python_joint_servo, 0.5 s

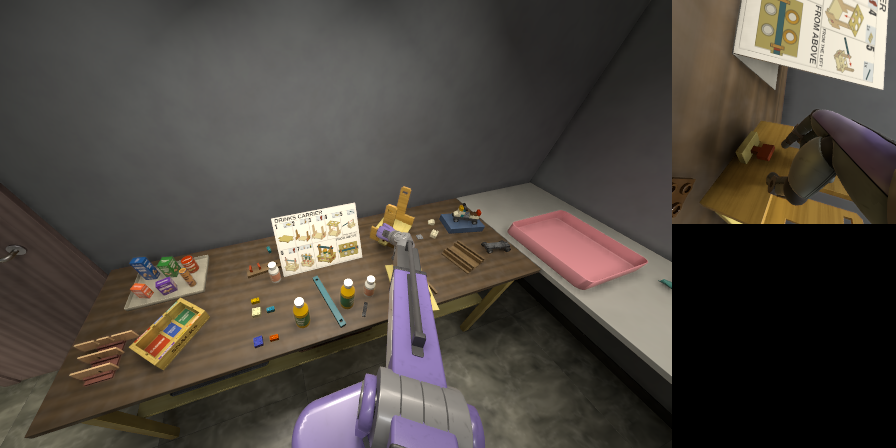R joints 33 72 133 57 -29 -129, 719 -352 84, 49 -56 -67, 77 63 3, 20, tips 15 20 121, 15 76 123, 7 34 78, -8 30 71, -17 30 62. Torso joints 691. Base. Camera 35 144 897, 70 -23 -67, -31 -95 0
arm.servo_j([0.575, 1.265, 0.133, 0.998, -0.509, -2.257])
arm.gripper.move(0.020)
arm.move_thumb(0.015, 0.020, 0.121)
arm.move_index(0.015, 0.076, 0.123)
arm.move_middle(0.007, 0.034, 0.078)
arm.move_ring(-0.008, 0.030, 0.071)
arm.move_little(-0.017, 0.030, 0.062)
torso.move(0.691)
base.move(0.000, 0.000, 0.000)

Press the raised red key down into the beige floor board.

arm.servo_j([0.573, 1.285, 0.124, 0.788, -0.479, -2.146])
arm.gripper.move(0.019)
arm.move_thumb(0.015, 0.021, 0.122)
arm.move_index(0.015, 0.074, 0.123)
arm.move_middle(0.006, 0.036, 0.086)
arm.move_ring(-0.008, 0.031, 0.078)
arm.move_little(-0.017, 0.032, 0.069)
